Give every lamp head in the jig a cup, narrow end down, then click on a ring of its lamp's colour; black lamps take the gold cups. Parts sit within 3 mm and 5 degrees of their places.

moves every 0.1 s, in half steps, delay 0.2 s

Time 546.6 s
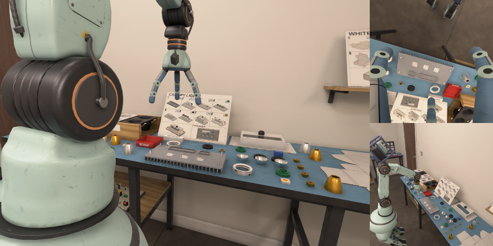C513 R493513408500600500415500553142t500418647i571541647m429541647e461412335

hold
B500500502
B500498506
B501496512
B501495519
B502494525
B502492530
B502490536
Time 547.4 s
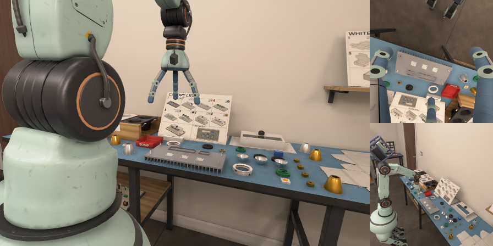C513 R491513408500600500413500550142t500418647i571541647m429541647e462412335

B503489541
B504487547
B504486552
B504485557
B504484561
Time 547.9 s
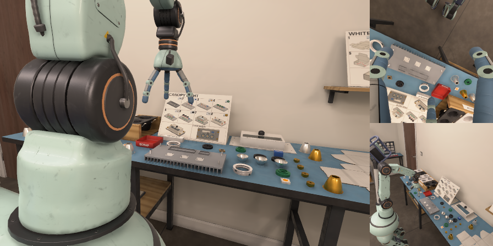C513 R485513411501600500407500537142t500418647i571541647m429541647e467412334

B505483565
B505482569
B505481572
B506480576
B506479579
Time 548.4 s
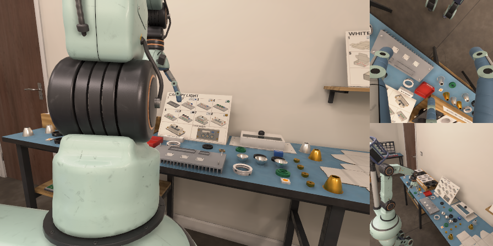C513 R474513413501600500401500514142t500418647i571541647m429541647e474412334

B506479579
B507478582
B507478583
B507478584
B506478584
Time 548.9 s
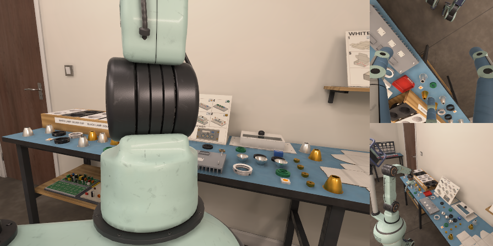C513 R459513412500600501401500484142t500418647i571541647m429541647e483412336

B506478583
B507478584
B507478582
B506478582
B506479581
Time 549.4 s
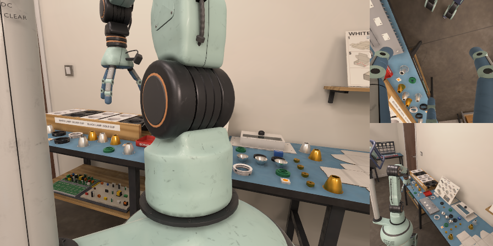C513 R445513406500600501412500453142t500418647i571541647m429541647e492412342

B506480576
B506481573
B505481570
B505482568
B505483565
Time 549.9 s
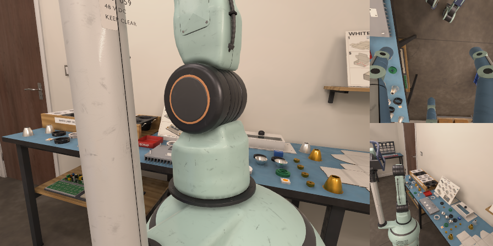C513 R434513396500600501430500429142t500418647i571541647m429541647e498412349

B504484559
B504485555
B504487550
B503488545
B502489540
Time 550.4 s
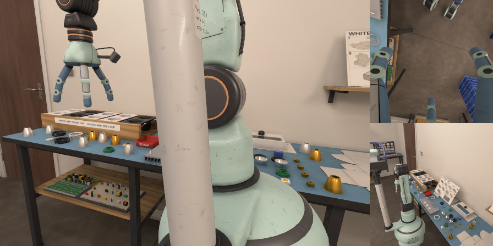C513 R428513387500600501449500414142t500418647i571541647m429541647e501412356

B502491534
B502493529
B502494523
B501495517
B500497510
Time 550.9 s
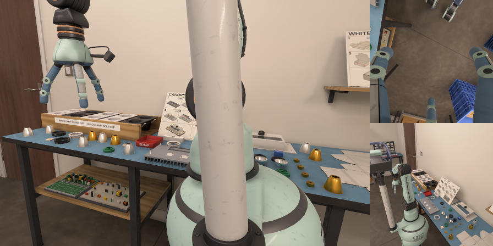C513 R425513380500600500462500408142t500418647i571541647m429541647e502412361

hold
hold
hold
hold
hold
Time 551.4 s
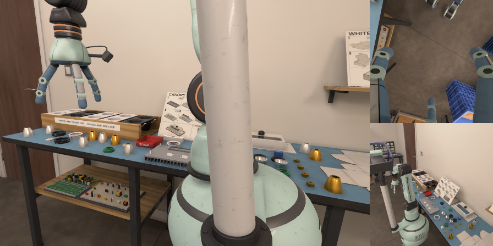C513 R425513379500600500465500406142t500418647i571541647m429541647e502412362

hold
hold
R506504513500502500500t500511500i491495500m509495500
R514506530500506500500t500512500i490494500m510494500
R527512555500512500500t500510499i491495499m509495499
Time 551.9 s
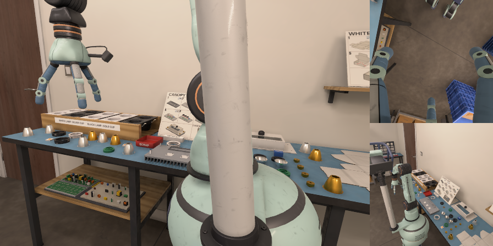C513 R425513379500600500465500406142t500419647i570541647m430541647e502412362

R538518575500516500500t500507499i491495499m509495499
R544522588500520500500t500506500i490494500m510494500
R548522593500522500500t500506500i489494500m511494500
R548522593503522499500t500506500i489494500m511494500
R547522595503520499500t500507500i490494500m510494500
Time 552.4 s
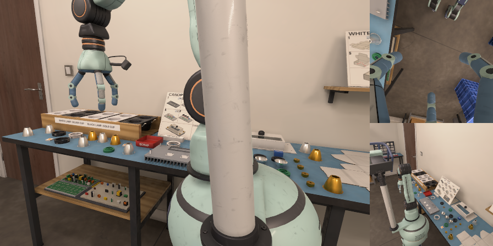C513 R434517398499600499452499412109t500435647i553531647m447531647e503412362

R549524596501520498500t500508500i490494500m510494500
R548524598501522498500t500508500i490494500m510494500
R553524594503522499500t500509500i495497500m505497500
R558522588503522499500t500509500i496498500m504498500
R571522575501522498500t500511500i497498500m503498500
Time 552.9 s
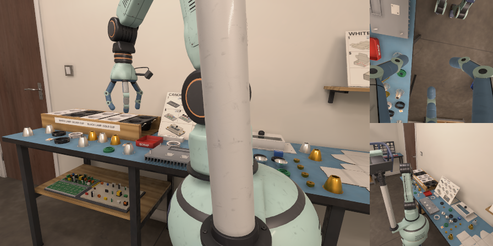C513 R447523424499600499436499424078t500447646i538522647m462522647e498414368

R581522562501520498500t500504500i494496499m506496499
R591522554503520499500t500518497i475486492m525486492
R596522550503522499500t500506499i494497499m506497499
R595522547501522498500t500501501i506504502m494504502
R595522547501522498500
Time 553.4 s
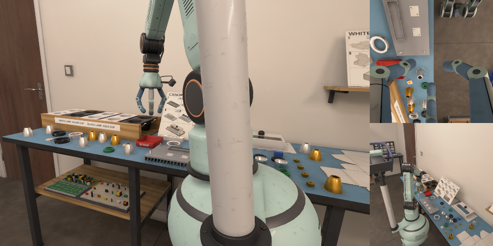C513 R470529442499600500422499438042t500465645i522513643m477513643e496415376

R597522548501522498500t500497501
R596522546501520498500
R596522546501520498500
R598522544499522497500
R600522532499522497500
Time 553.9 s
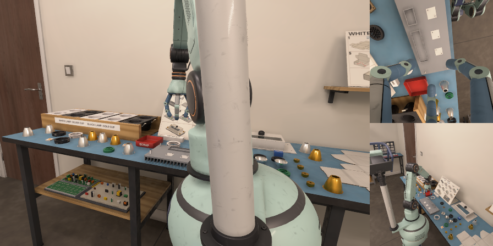C513 R496535455499600500411499455061t500461647i533519647m467519647e500417386

R603522517501520498500
R604520499501520498500
R606520485501522498500
R606522481501522498500
R606522481499522497500
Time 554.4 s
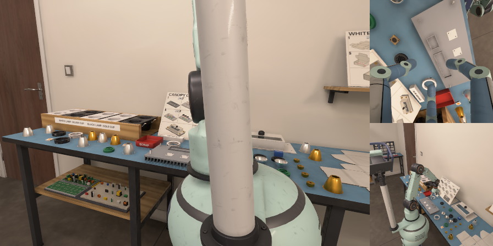C513 R524541459499600500404499473062t500461647i533520647m467520647e508420396

R607520479499520497500
R607520479501520498500
R605520478501522498500
R604520480498522499500
R604520477498520499500
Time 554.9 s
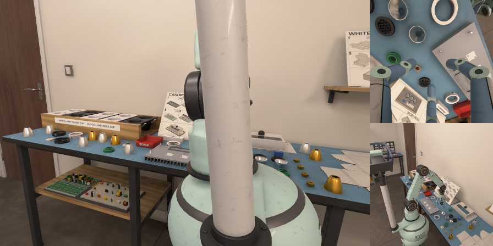C513 R554547454499600501400499494062t500461647i533520647m467520647e520422400

R601522473499520497500
R592520458499520497500
R585520442499522497500
R576520430499522497500
R573520423500520500500
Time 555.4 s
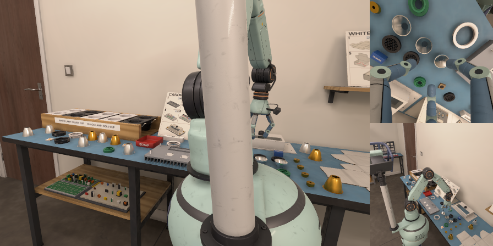C513 R581552444499600500401499513062t500461647i533520647m467520647e537426403

R573518420500520500500
R570518421498520499500
R571518419499522497500
R573520420499522497500
R572520422498520499500
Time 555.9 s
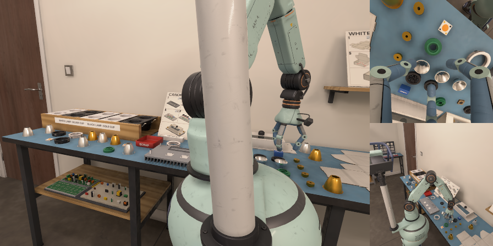C513 R601558423499600500406499533062t500461647i533520647m467520647e551428397

R572518422498520499500
R568518424498520499500
R561516432498518499500
R545512450498514499500
R529508468498508499500
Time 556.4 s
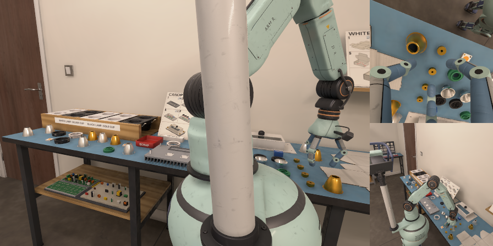C513 R621563401499600500414499551062t500461647i533520647m467520647e567432387

R514502485
R502500497
hold
hold
R506506499
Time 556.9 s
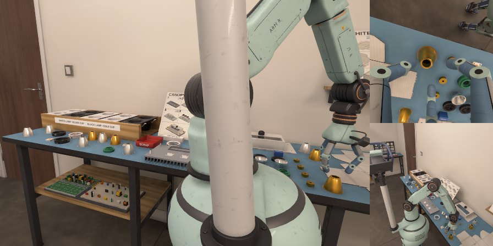C513 R626565395499600500417500555062t500461647i533520647m467520647e572434383

R510514495t500501500i499499500m501499500
R512528491501502498500t500504499i495497499m505497499
R511540493t500503500i498499500m502498500
R507544497500500500500t500504499i496497499m504497499
R503544499t500504500i496498500m504498500
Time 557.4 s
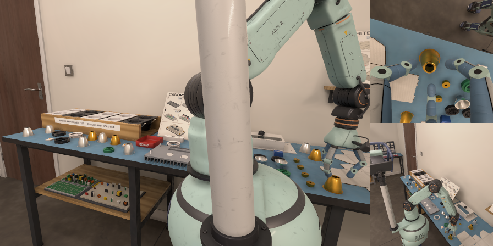C513 R628569394500600500417500556057t500463646i531518646m469518646e575437383

R502532501t500506500i496498500m504498500
R500520500t500503500i496498499m504498499
R498510499t500503500i497498500m503498500
Rt500504500i497498500m503498500
R500500500i497498501m503498501
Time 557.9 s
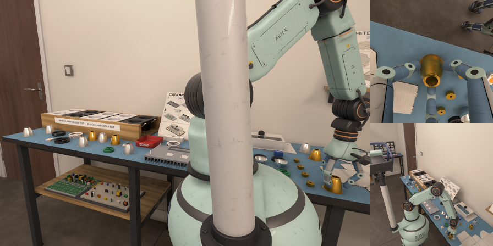C513 R629578393500600500417500556045t500469646i526515646m474515646e580443384

Rt500504500i497498500m503498500
Rt500501499m502499499
Rt500504498i494496497m506497497
Rt500506498i492495497m508496497
hold
hold
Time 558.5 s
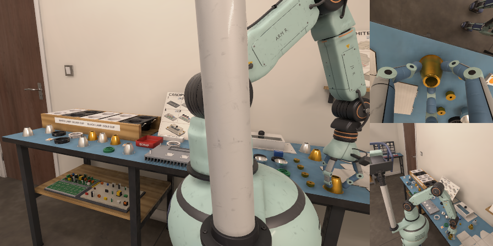C513 R629578393500600500417500556040t500472646i524514646m476514646e581443384

R499490502i493497497
R497476505499500497500
R490456520495500492500
R483438539493500489500
R474426557488500485500
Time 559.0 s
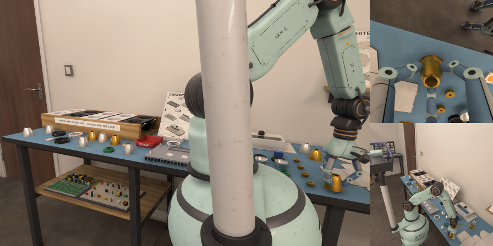C513 R629576394501600500417501556038t500473646i523514646m477513646e579441384

R468424567486500482500
R466422573485500479500
R469426570485500479500
R475442555487502483500
R482456541491502488500
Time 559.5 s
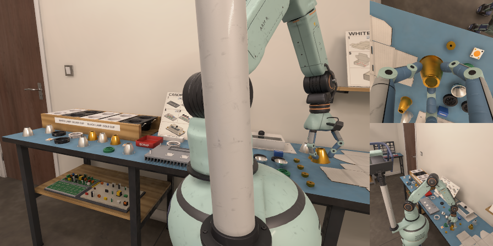C513 R622556409516598489418520554038t500473646i523514646m477513646e558429392

R492478521
hold
R500500500500500500500
R500500500
hold
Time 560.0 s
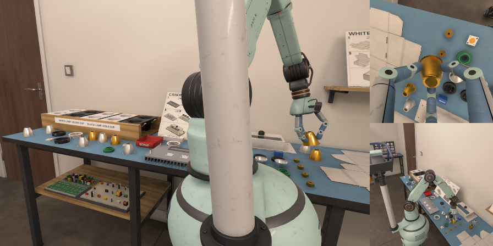C513 R618546418526595482421531553038t500473646i523514646m477513646e548426396

hold
B502500500
Ri494496498m506495498 B507500500
B512500500
B517500500
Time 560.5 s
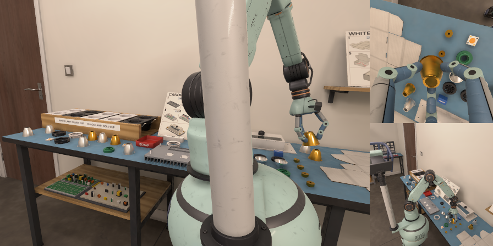C513 R618546418526595482421531553038t500473646i523514646m477513646e548426396

B522500500
B527501500
B532501500
B536501500
B540500500
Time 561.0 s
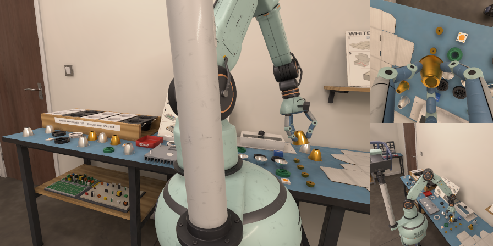C513 R609546422526595482421531553038t500473646i523513646m477513646e539426399

B544500500
B548500500
B552501500
B555501500
B559501500
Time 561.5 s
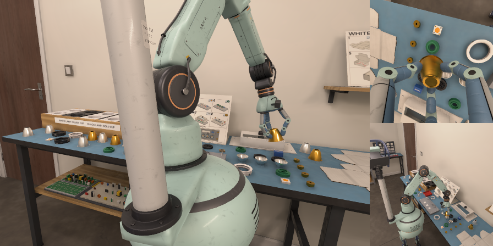C513 R587546430526595482421531553038t500473646i523513646m477513646e517426407

B561501500
B563501500
B566501500
B570501500
B570501500
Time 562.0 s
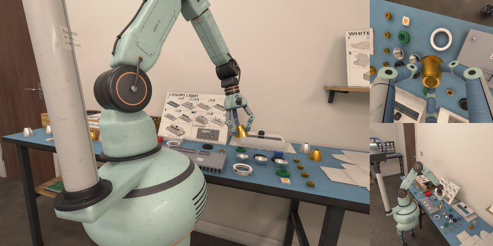C513 R557546441526595482421531553038t500473646i523513646m477513646e487426418

B572501500
B572501500
B574500500
B573500500
Ri495495498m507496497 B573501500
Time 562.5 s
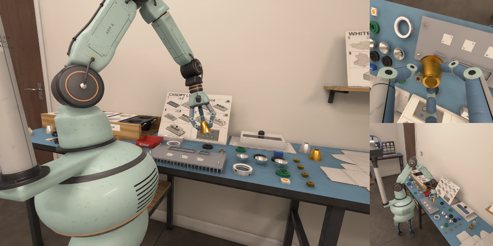C513 R520546454526595482421531553038t500473646i523513646m477513646e450426431

B573501500
R501500498 B573501500
B572501500
B571501500
B570501500
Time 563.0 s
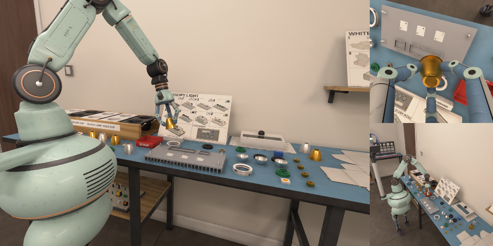C513 R482546468526595482421531553038t500473646i524513646m477513646e412426445

B567501500
B566501500
Ri494497498m505496498 B564501500
B560501500
B557501500
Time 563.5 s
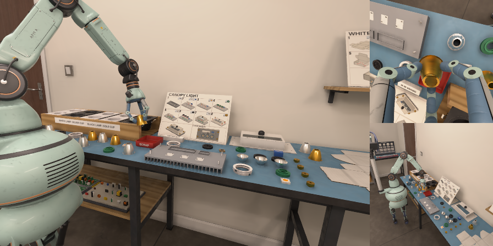C513 R446546481526595482421531553038t500473646i524513646m477513646e376426458

B555500500
B551500500
B548501500
B544501500
B538500500
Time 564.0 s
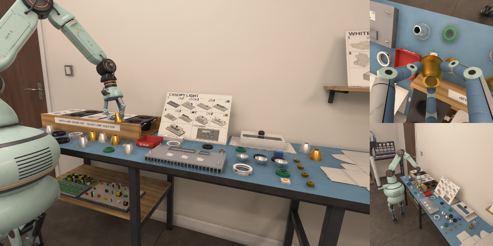C513 R416546492526595482421531553038t500473646i523513646m477513646e347426469

B534500500
B530500500
B526501500
B522501500
B516500500
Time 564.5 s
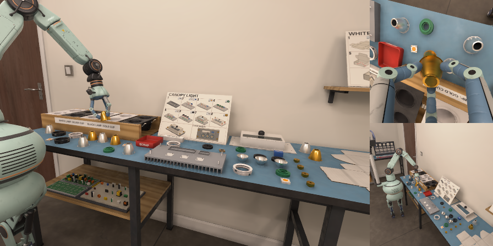C513 R397546499526595482421531553038t500473646i523513646m477513646e327426476

B511500500
B506500500
hold
hold
hold
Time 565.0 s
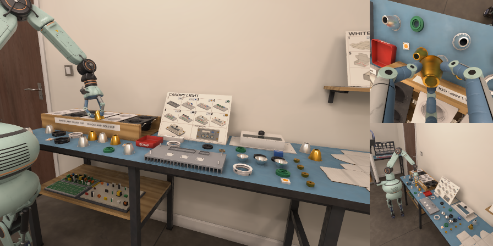C513 R389546502526595482421531553038t500473646i523513646m477513646e320426479

hold
hold
R493500515498500496500
R486500531494500491500
R473500559487500483500
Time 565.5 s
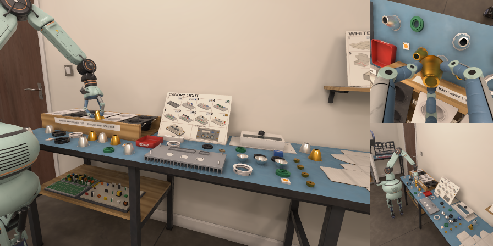C513 R389546501526595482421531553038t500473646i523513646m477513646e320426479

R463502583483500475500
R456502598481500470500
R455502604480500469500
R455502606478502467500
R455502606478502467500
